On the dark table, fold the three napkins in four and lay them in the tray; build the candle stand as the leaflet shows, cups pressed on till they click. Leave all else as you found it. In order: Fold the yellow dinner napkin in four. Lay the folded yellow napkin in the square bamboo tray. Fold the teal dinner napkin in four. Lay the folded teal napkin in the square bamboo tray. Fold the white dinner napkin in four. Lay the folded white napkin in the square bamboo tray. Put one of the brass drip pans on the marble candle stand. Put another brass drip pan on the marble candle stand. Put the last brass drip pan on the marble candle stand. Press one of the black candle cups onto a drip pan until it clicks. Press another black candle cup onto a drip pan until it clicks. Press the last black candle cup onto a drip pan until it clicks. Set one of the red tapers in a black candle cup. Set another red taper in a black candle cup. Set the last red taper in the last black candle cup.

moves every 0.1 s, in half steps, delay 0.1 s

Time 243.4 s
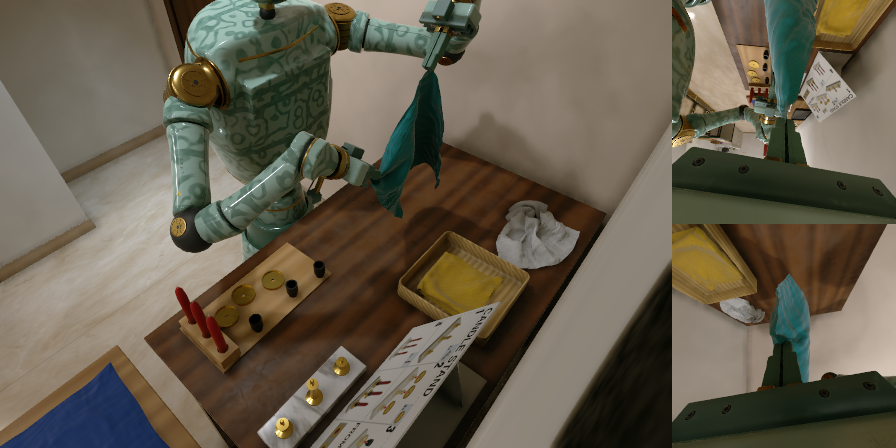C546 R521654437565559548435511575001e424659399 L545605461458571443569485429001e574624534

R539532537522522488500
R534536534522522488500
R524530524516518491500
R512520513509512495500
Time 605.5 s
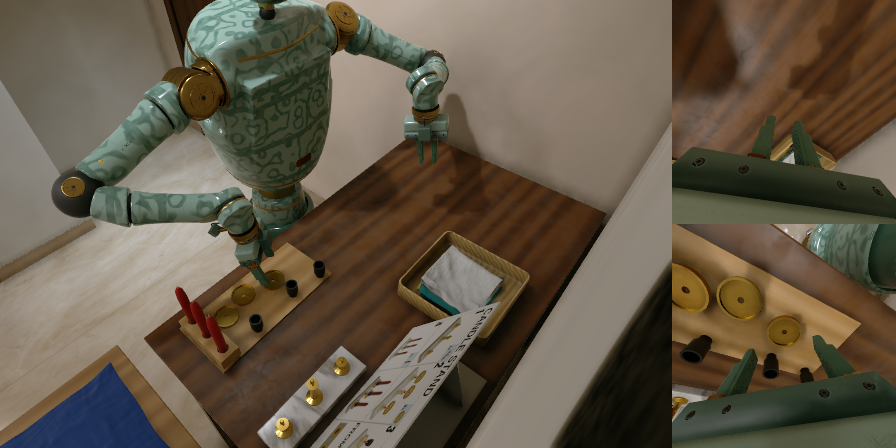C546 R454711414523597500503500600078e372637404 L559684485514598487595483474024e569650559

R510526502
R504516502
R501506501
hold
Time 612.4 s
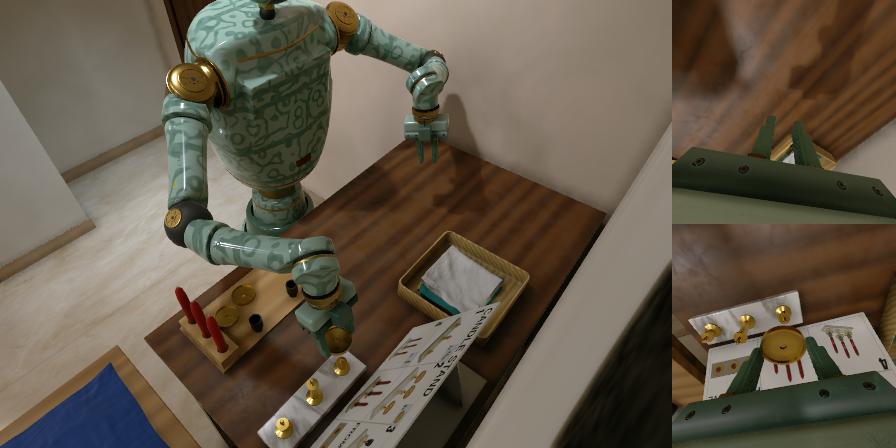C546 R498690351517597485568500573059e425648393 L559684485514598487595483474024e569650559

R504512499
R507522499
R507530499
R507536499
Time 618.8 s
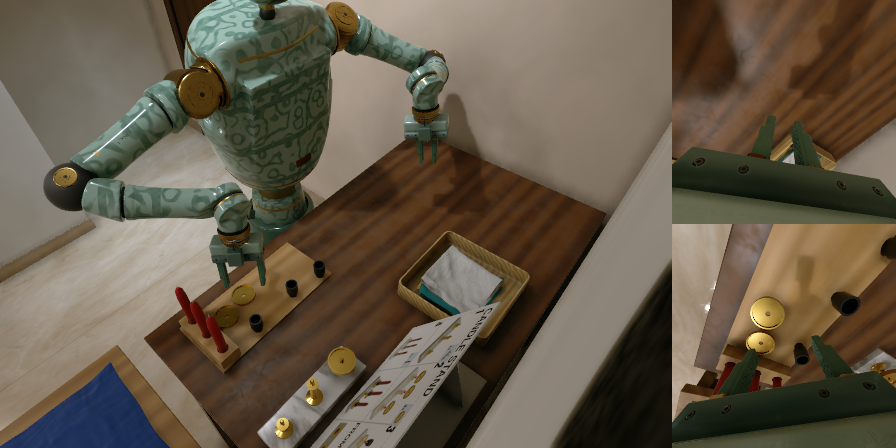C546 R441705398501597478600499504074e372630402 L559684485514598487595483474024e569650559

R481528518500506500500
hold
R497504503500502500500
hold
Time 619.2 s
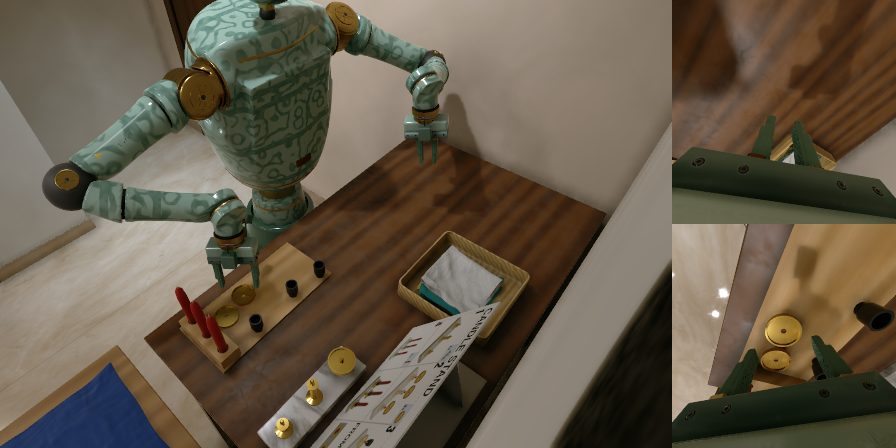C546 R437712402500598478600499498074e371631403 L559684485514598487595483474024e569650559

hold
R500504500
R500510500
R501522499
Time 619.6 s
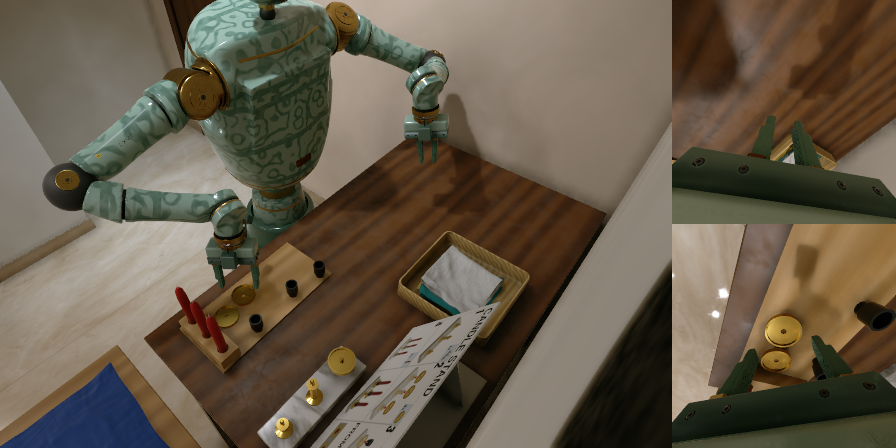C546 R437713402500597478600499497074e371631403 L559684485514598487595482474024e569650559

R501530499
R500534497
R501532499
R501524499
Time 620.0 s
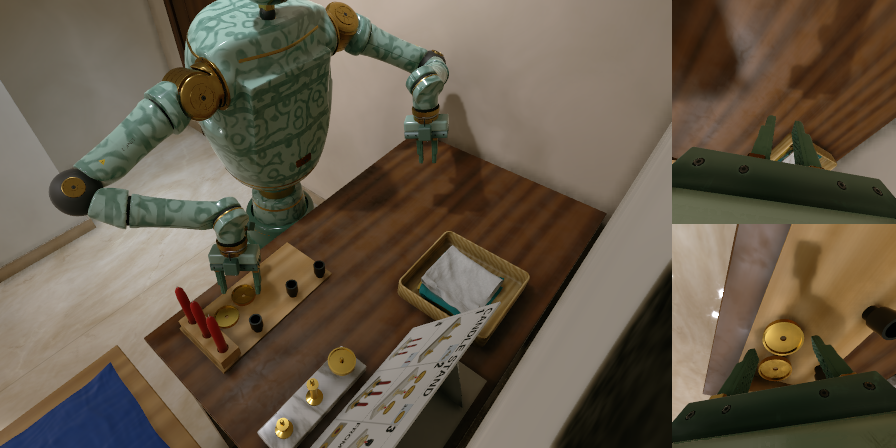C546 R437719402500598478600499497074e371636404 L559684485514598487595483474024e569650559

R500514500
R500506500
hold
hold
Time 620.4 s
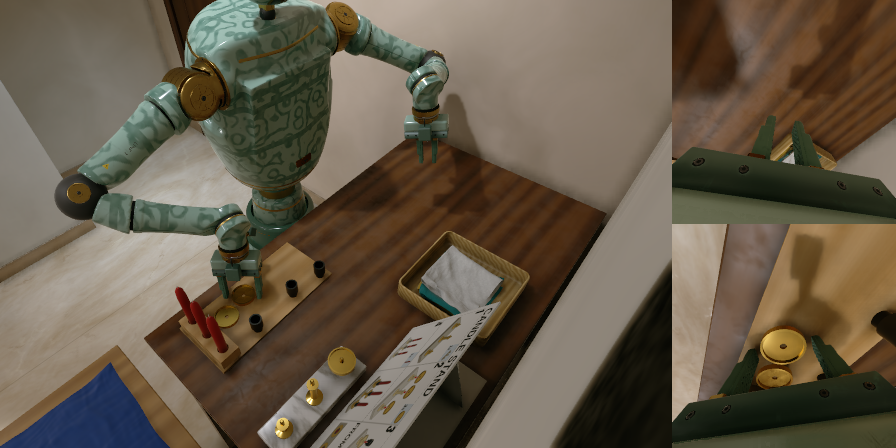C546 R437723402500598478600499497074e372639404 L559684485514598487595483474024e569650559

hold
R500500500500500500494
hold
hold
R499498501500500500494
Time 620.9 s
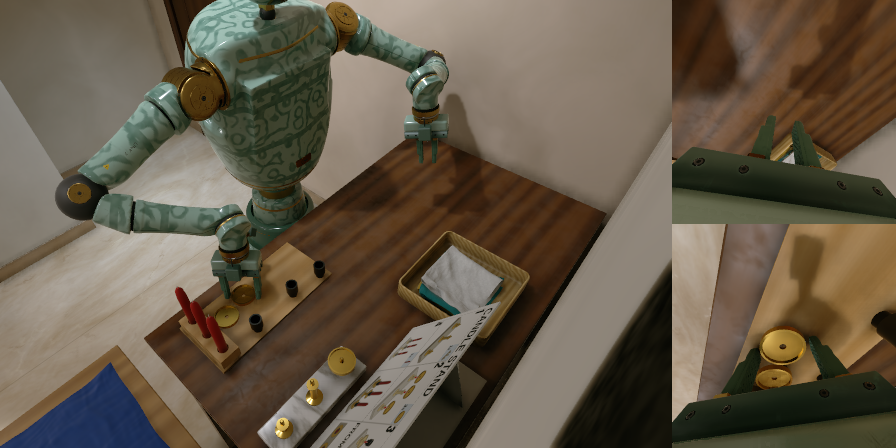C546 R437723401500598478600499497068e372639404 L559684485514598487595483474024e569650559

hold
R499500501500500500494
R500500500
R500500500500500500494
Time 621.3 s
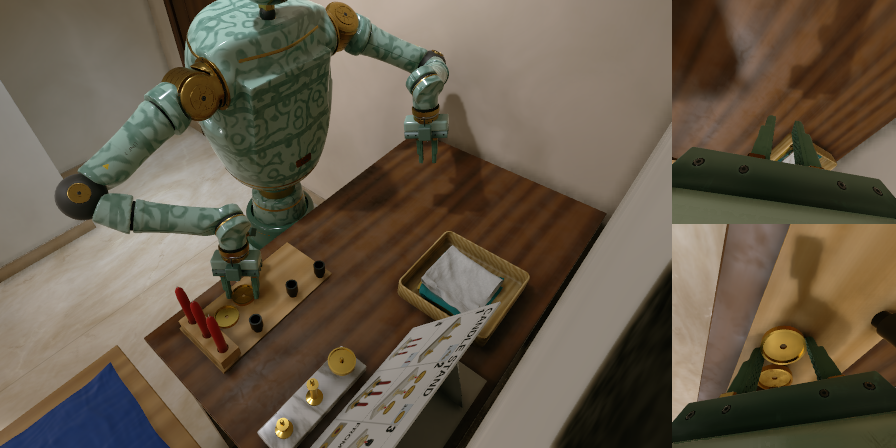C546 R437723402500598478600499497058e372639404 L559684485514598487595483474024e569650559

hold
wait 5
R499486501
R498470504
R500448503
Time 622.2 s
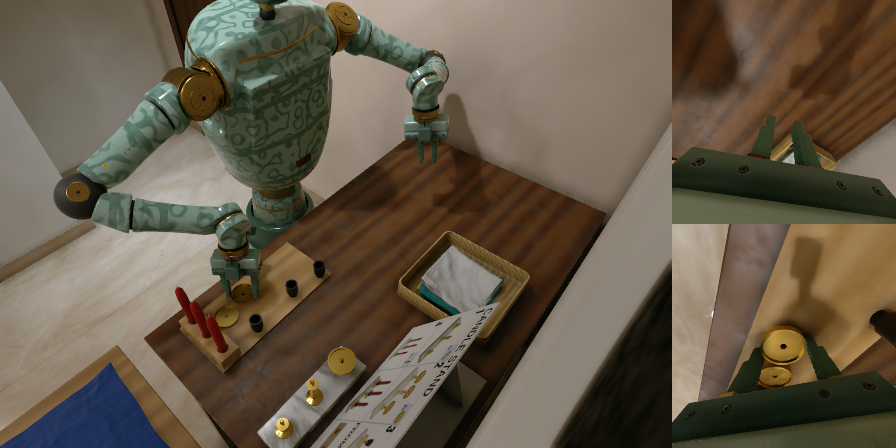C546 R437721402500598478600499497058e372638404 L559684485514598487595483474024e569650559

R504432499500498500500
R515422484
R530422467500496500500
R537436458500494500500
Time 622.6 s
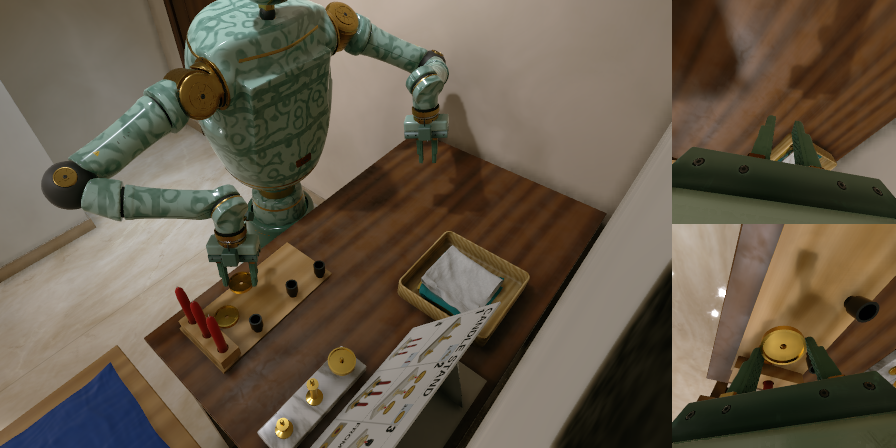C546 R439706400500598478600499498058e371630403 L559684485514598487595482474024e569650559

R540452452500494500500
R545462445500492500500
R547468436500490500500
R547474430500490500500
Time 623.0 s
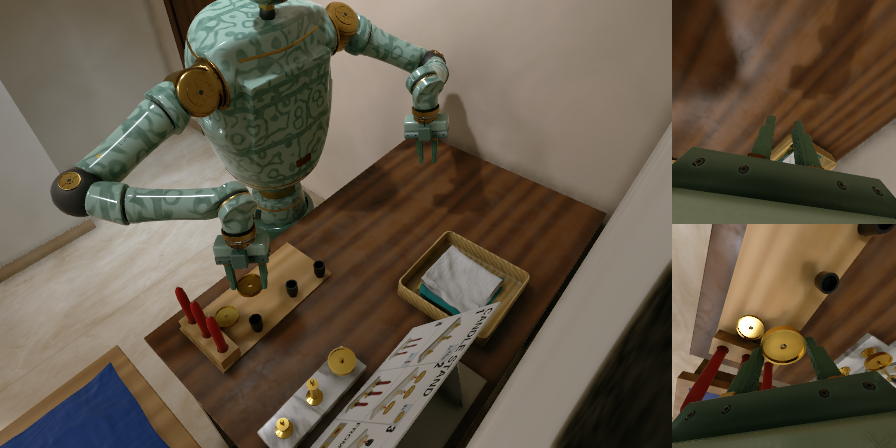C546 R449696388501598478600500504058e375633400 L559684485514598487595482474024e569650559

R547478424499492499500
R546482423499492499500
R543486423499490499500
R538492422499490499500
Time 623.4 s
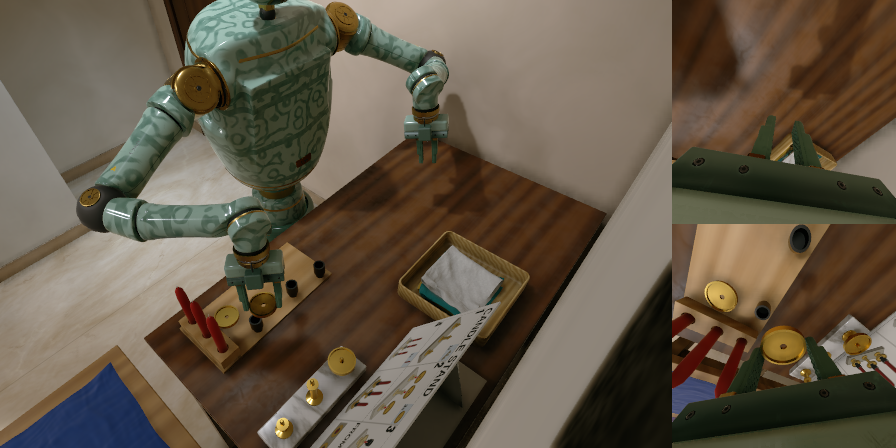C546 R459691372503598479599499511058e385640397 L559684485514598487595482474024e569650559

R533498424497492500500
R529500422497494500500
R525500420499494499500
R521500419499494499500
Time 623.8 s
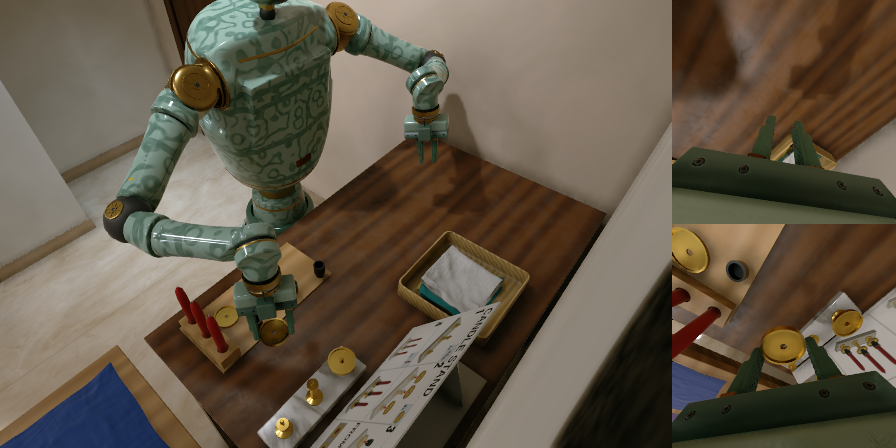C546 R466691355504598479598499517058e396645395 L559684485514598487595482474024e569650559

R515500416497494500500
R511500414497492500500
R510500413497492500500
R507500413497494500500
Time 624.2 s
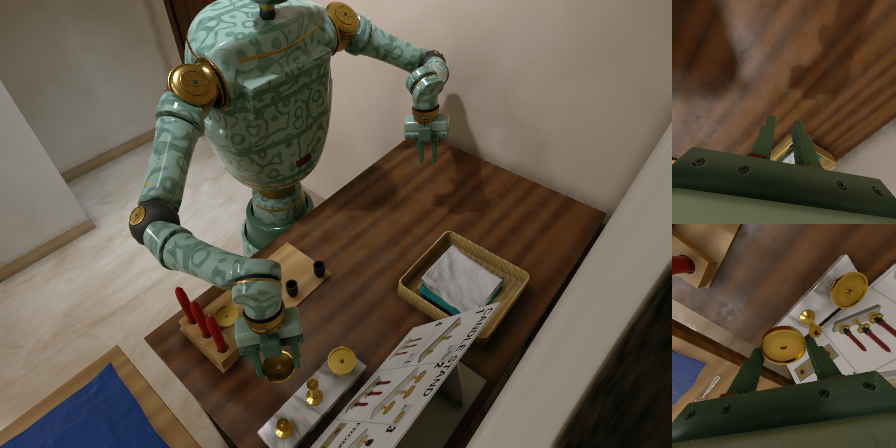C546 R470691336506598480597499523058e409647393 L559684485514598487595482474024e569650559

R502500417497496500500
R499502439497496500500
R498500462
R497500481
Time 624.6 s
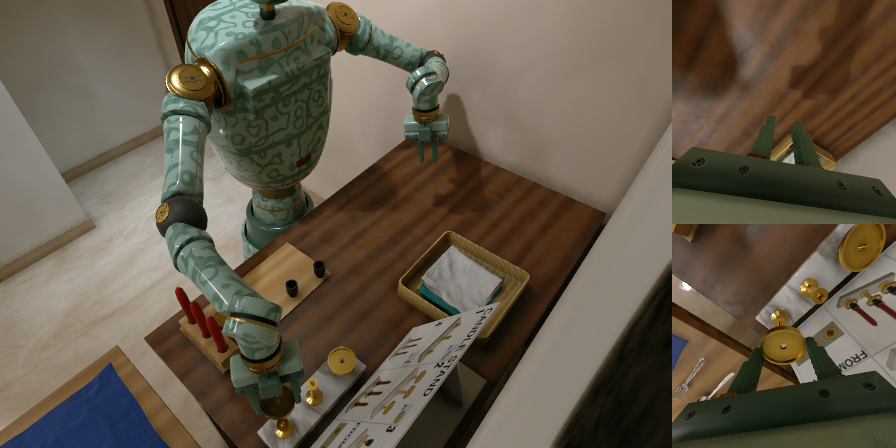C546 R471691321507598481596499527058e424643391 L559684485514598487595482474024e569650559

R496500493
hold
hold
R499504501
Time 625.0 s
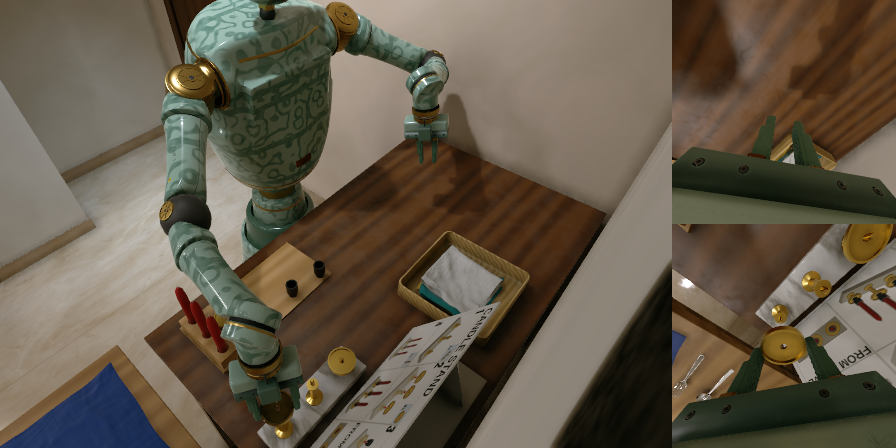C546 R471691319506598479596499527058e426641391 L559684485514598487595483474024e569650559

R497514500
R499528499
R500540500
R499546501
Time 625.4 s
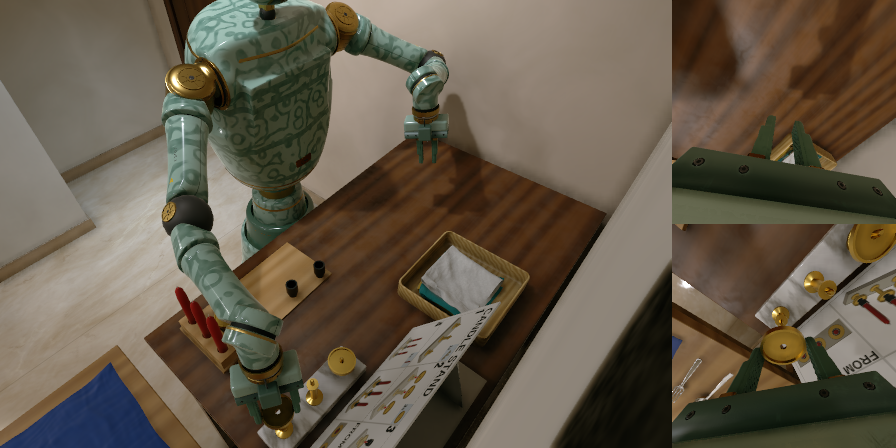C546 R470696319506598479596499527058e427642391 L559684485514598487595483474024e569650559

R499544501
R499532501
R500520500
hold
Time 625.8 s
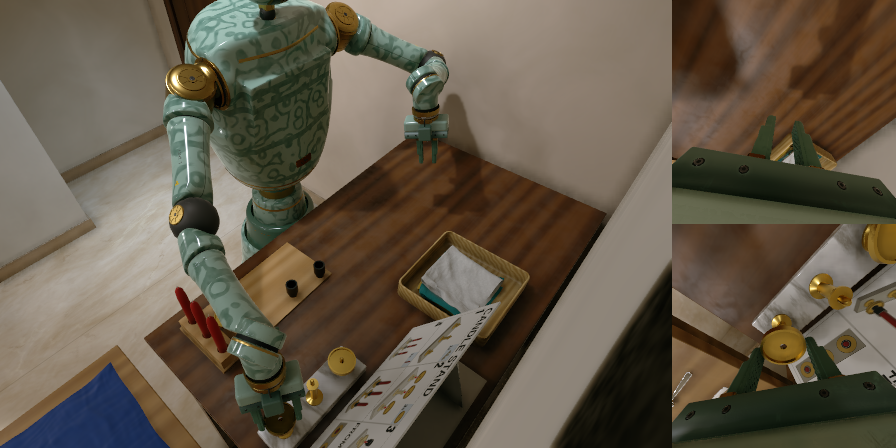C546 R470704319506598479596499527058e429645392 L559684485514598487595483474024e569650559

R499500501
hold
hold
R500500500
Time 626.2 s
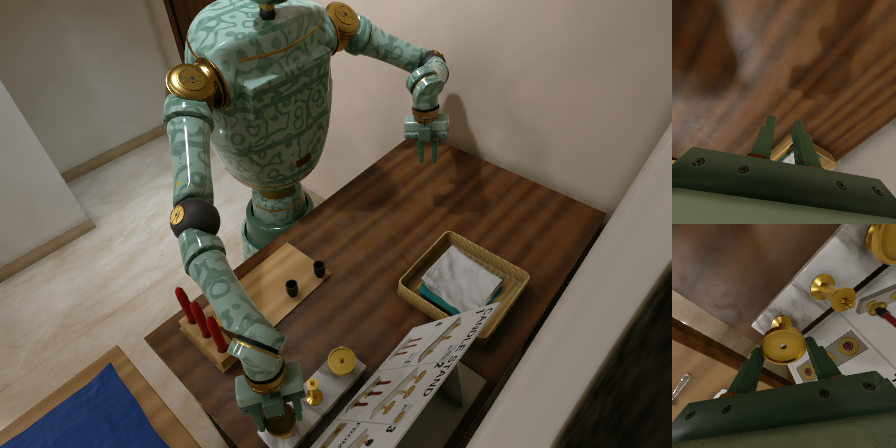C546 R470705319506598479596499527058e429645393 L559684485514598487595483474024e569650559

R500504500
R500506500
R499510501
R500512503
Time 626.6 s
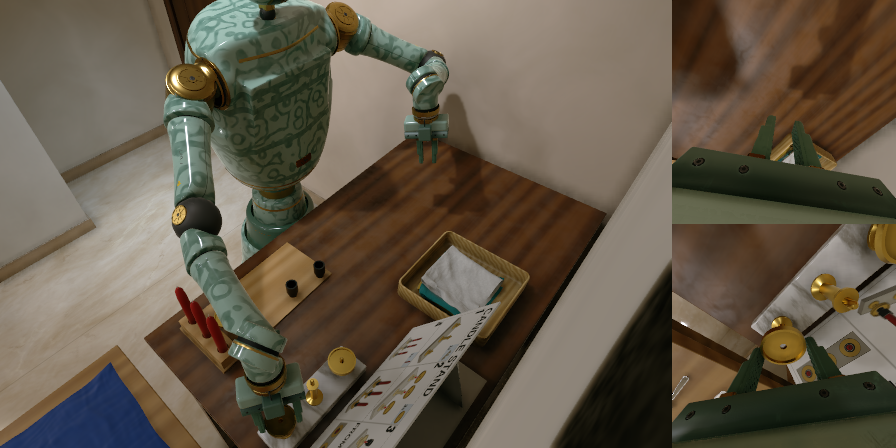C546 R470706319506598479596499527058e430645393 L559684485514598487595483474024e569650559

R500512503
R500508500
R500508500
hold
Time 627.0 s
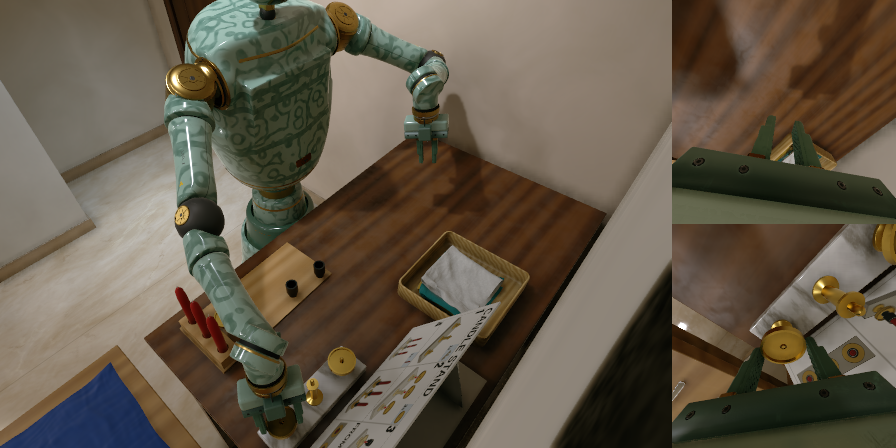C546 R471709319506598479596499527058e431646393 L559684485514598487595483474024e569650559

hold
hold
R499500501
R499502501
R499506501
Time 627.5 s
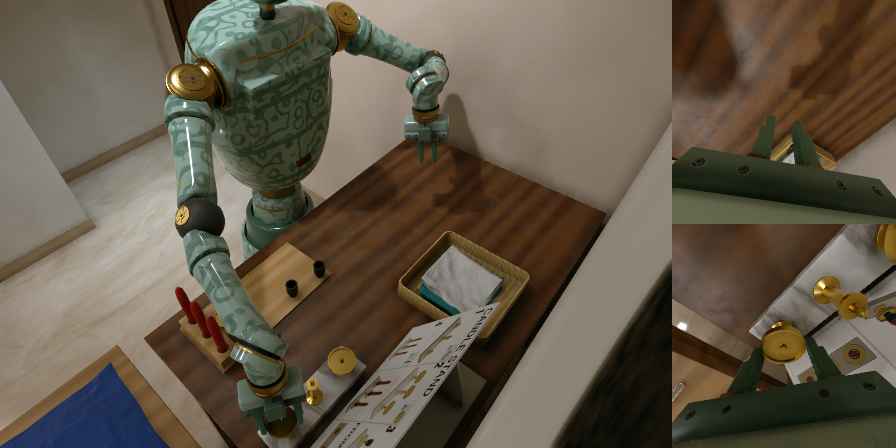C546 R470710319506598479596499527058e431646393 L559684485514598487595483474024e569650559

R499510501
R499508501
R500504500
hold
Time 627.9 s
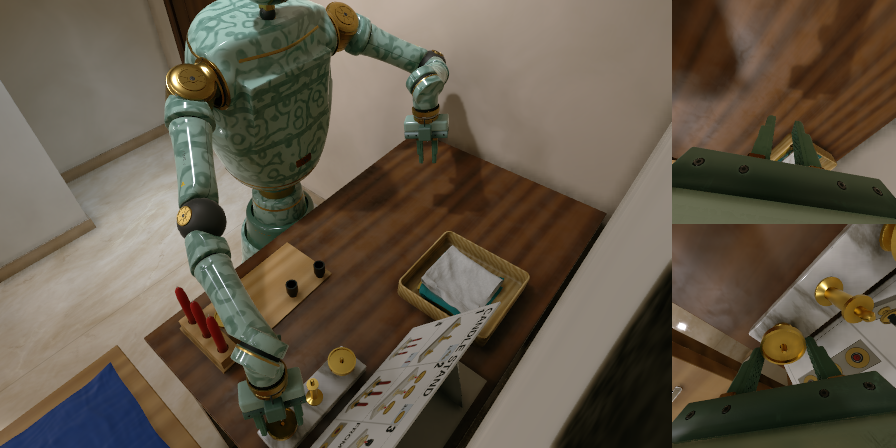C546 R470711319506598479596499527058e432646393 L559684485514598487595483474024e569650559

hold
R499500501
R499498501500500500516
hold
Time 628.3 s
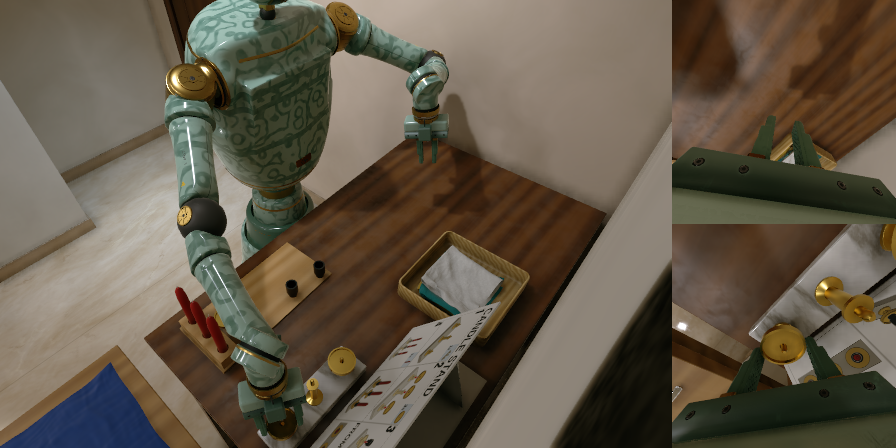C546 R470711319506598479596499527058e432646393 L559684485514598487595483474024e569650559

hold
hold
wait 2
R500486500
R499470501
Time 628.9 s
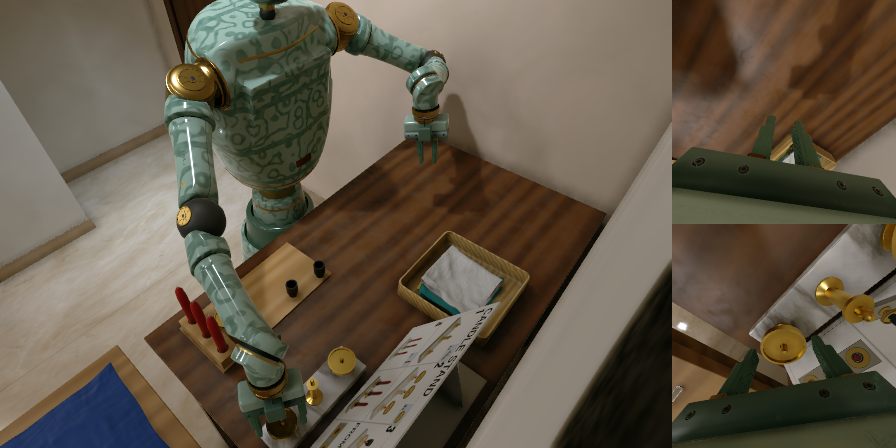C546 R470711319506598479596500527074e432646393 L559684485514598487595483474024e569650559

R497452503
R494440508
R486434521500506500500
R480438540500512500500
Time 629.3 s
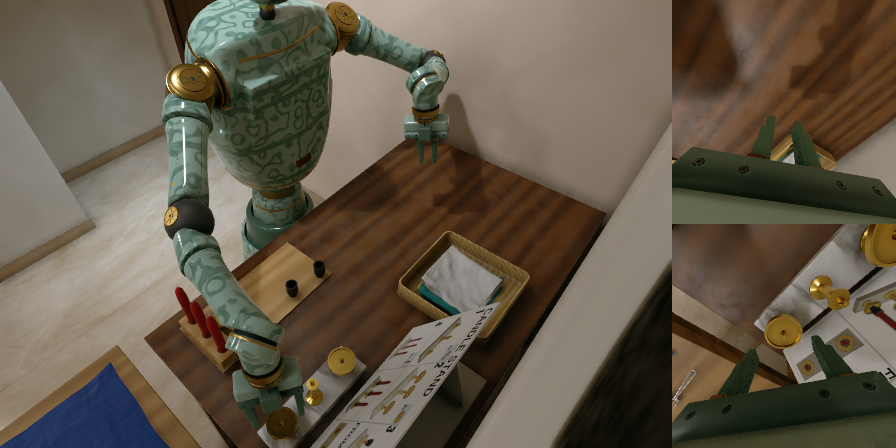C546 R469700321506598479597499526074e426646392 L559684485514598487595483474024e569650559

R475452555500514500500
R474466567500514500500
R484482577503518500500
R495492580503522500500
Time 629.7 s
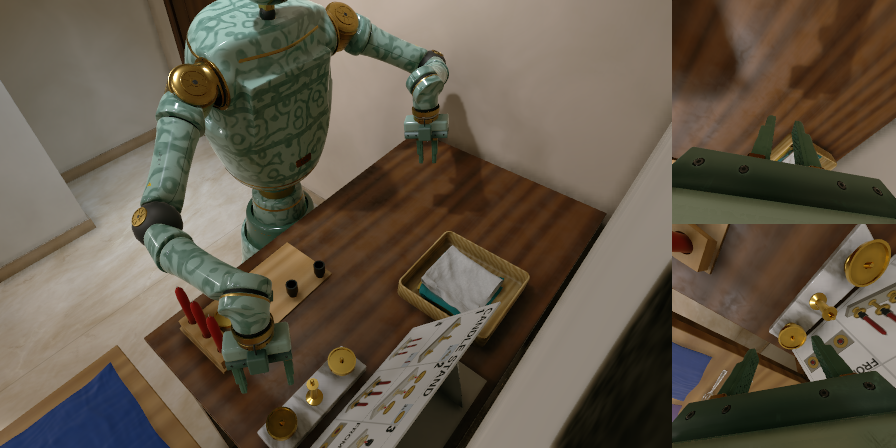C546 R465691333504597477599499516074e410648393 L559684485514598487595483474024e569650559

R505498585503522500500
R507500588503522500500
R502500588503522500500
R494500579503522500500
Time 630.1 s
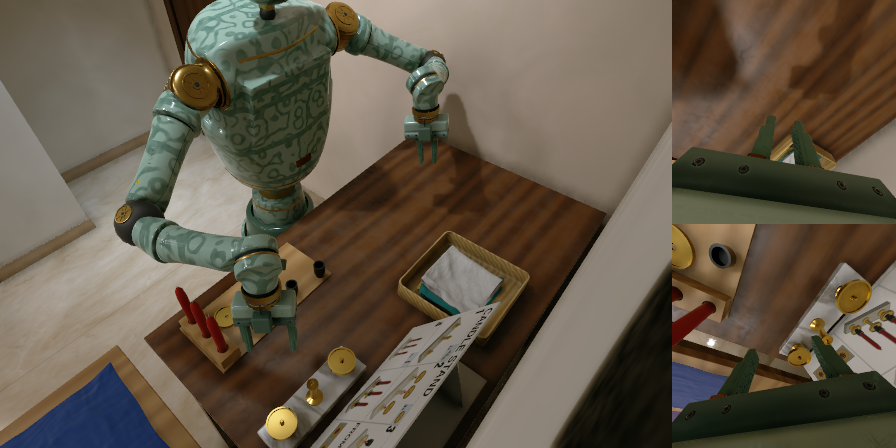C546 R465691352501597477600499499074e400648394 L559684485514598487595483474024e569650559

R478500568503522500500
R462502559501522501500
R449504557501520501500
R443508560503520500500
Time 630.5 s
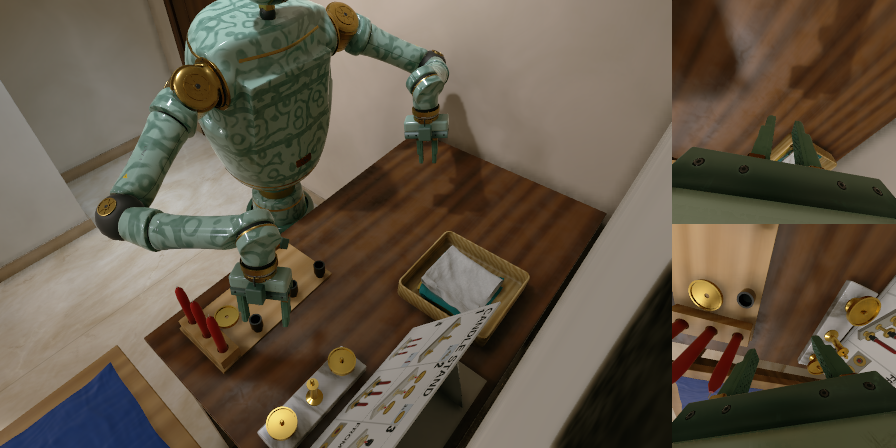C546 R459691366497597477599499483074e392645396 L559684485514598487595483474024e569650559

R441514560503520500500
R439518558500518500500
R441520557500518500500
R444522551503520500497
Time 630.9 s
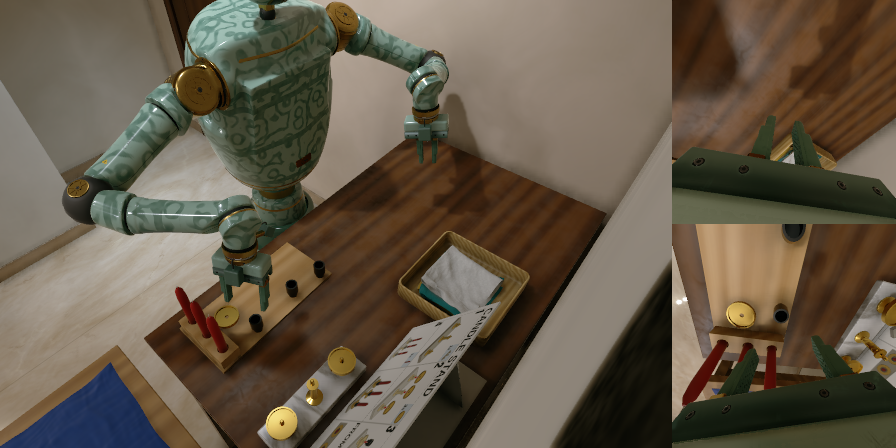C546 R446694378494597478595499470074e379636399 L559684485514598487595483474024e569650559

R449528542503518500500
R452536530501514501500
R452548519500510500500
R454554509500510500500
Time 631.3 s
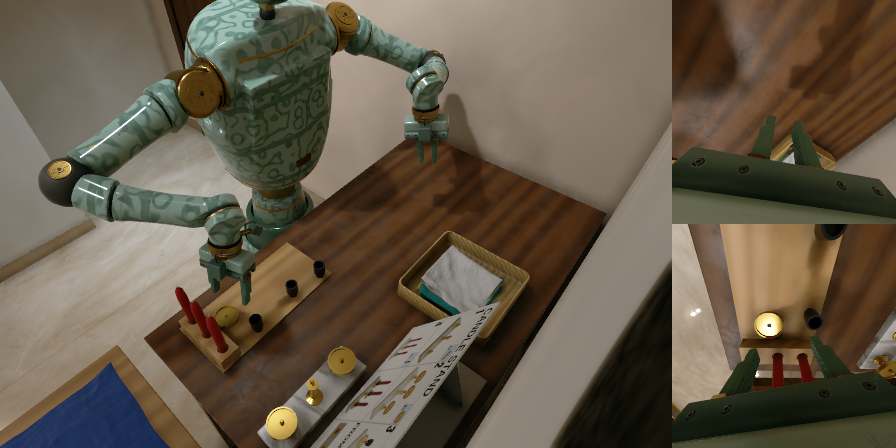C546 R435701386491598480591499458071e372627402 L559684485514598487595483474024e569650559

R466544504
R479528500500504500500
R490514501
hold
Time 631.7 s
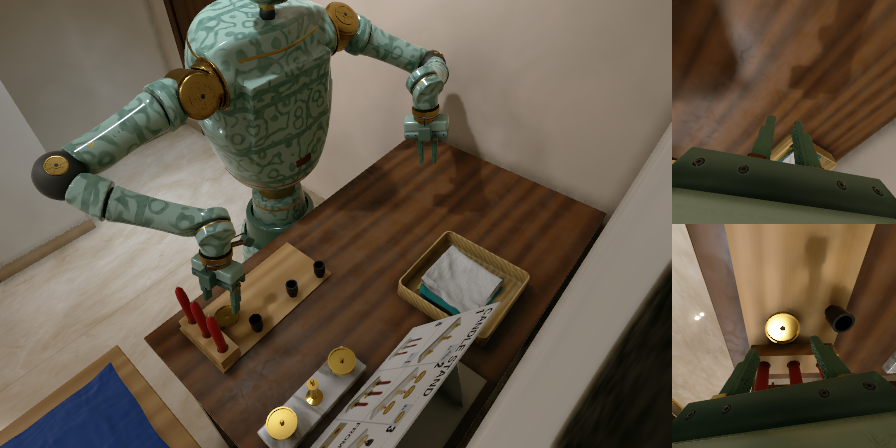C546 R429710387491598480589499454071e369624403 L559684485514598487595483474024e569650559

hold
hold
R500504500
R499510499
R499518499
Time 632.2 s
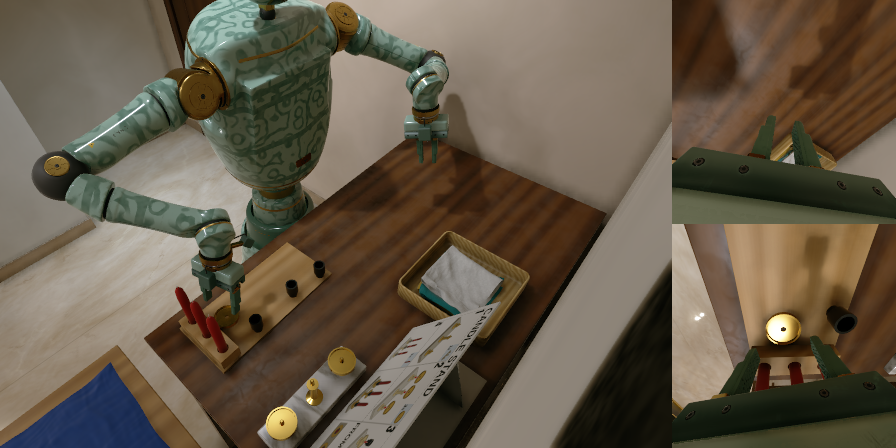C546 R429711387491598480589499454071e369624403 L559684485514598487595483474024e569650559

R499526499
R499530499
R500532500
R499532499
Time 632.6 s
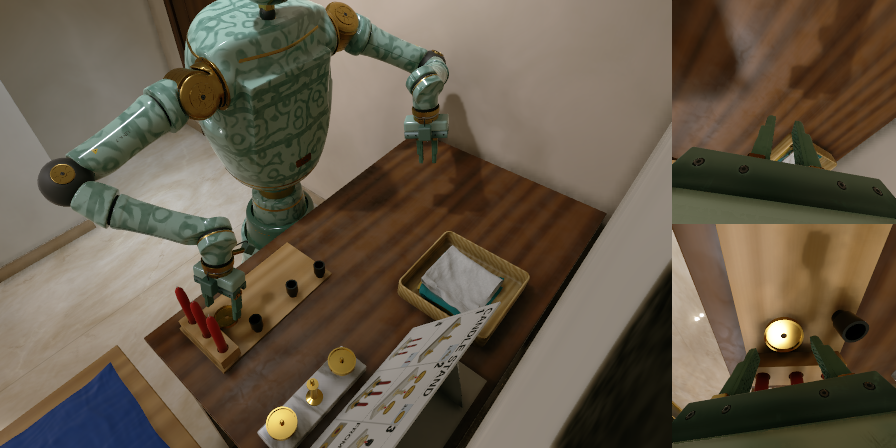C546 R429717387490598480589499454071e370628403 L559684485514598487595483474024e569650559

R499530499
R500520497
R500512500
R500506500
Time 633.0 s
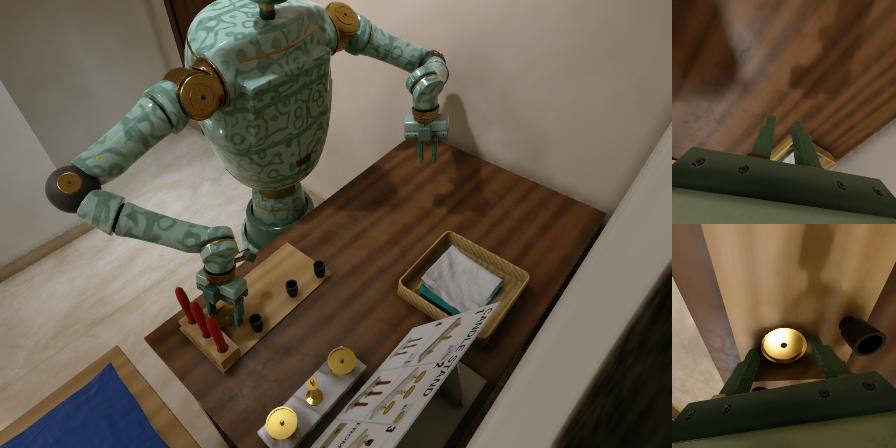C546 R429722386491598480589499454071e371633403 L559684485514598487595483474024e569650559

hold
hold
R499498501500500500494
hold
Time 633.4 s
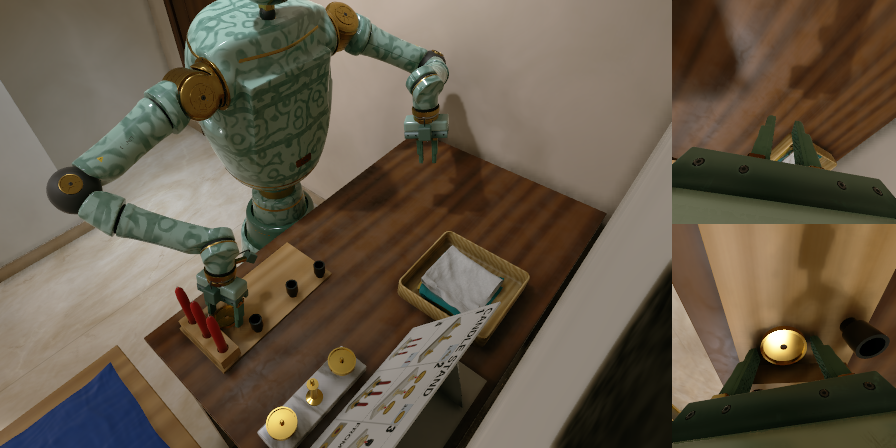C546 R429723386491598480589499454067e371633403 L559684485514598487595483474024e569650559

R500500500500500500494
R500500500
R500498500500500500494
hold
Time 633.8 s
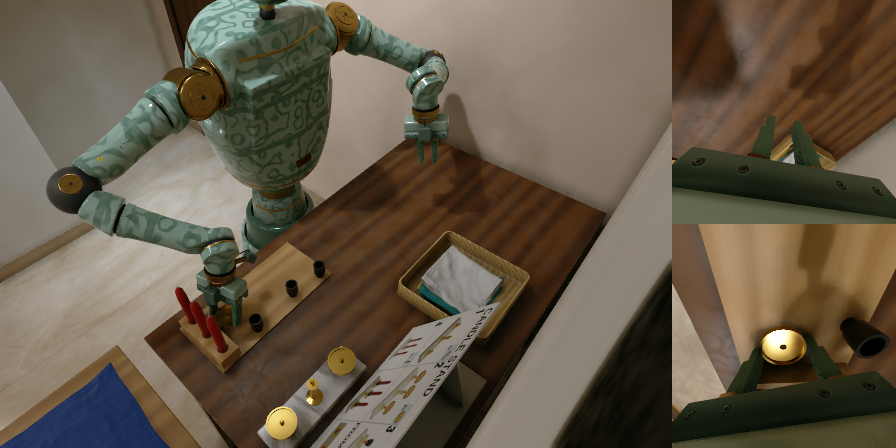C546 R429723386491598480589499454058e371633403 L559684485514598487595483474024e569650559

hold
hold
R499500501500500500494
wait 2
R500486503
R500470506
R504448507
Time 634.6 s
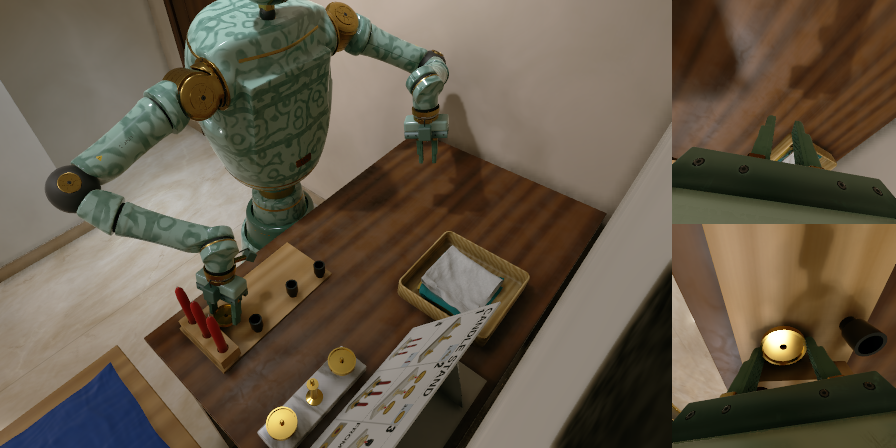C546 R429721387491598480589499454058e371632403 L559684485514598487595483474024e569650559

R510430508500498500500
R521418502500496500500
R533418497500494500500
R540426488500490500500
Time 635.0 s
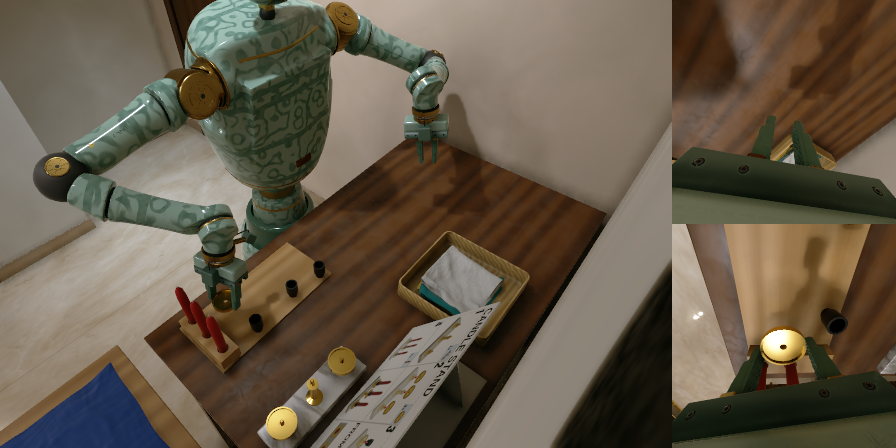C546 R432706387491598480590499456058e370625403 L559684485514598487595482474024e569650559

R542438478500486500500
R547448468501482499500
R554454459500478500500
R560460450500476500500
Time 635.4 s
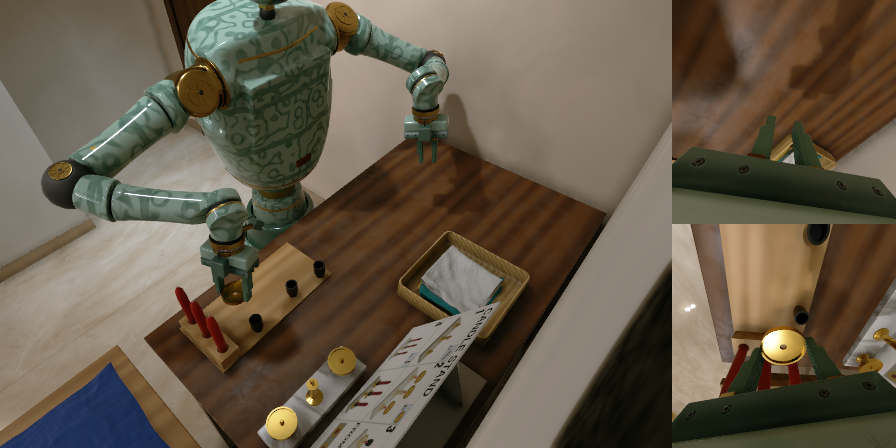C546 R442693382494598480594499467058e373628401 L559684485514598487595482474024e569650559

R566464445500476500500
R568468441499476499500
R568474441499476499500
R565482441499476499500
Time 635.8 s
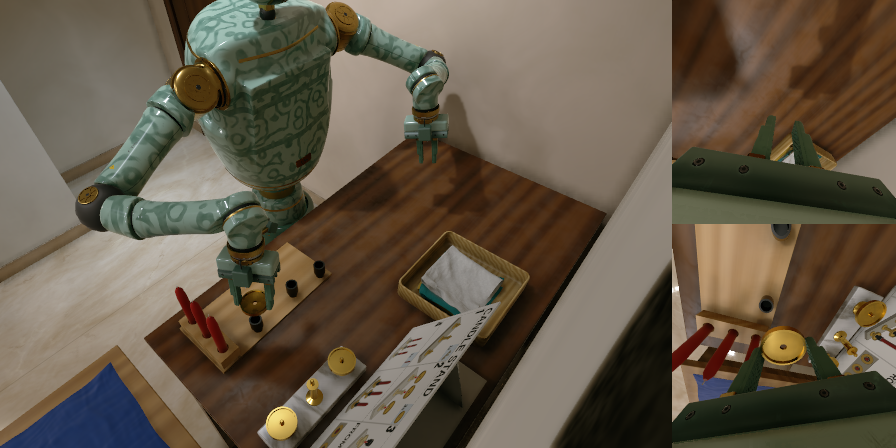C546 R456685369497598479599500485058e385639396 L559684485514598487595482474024e569650559

R562490441497476500500
R558494439497476500500
R555494439499478499500
R554494435499478499500
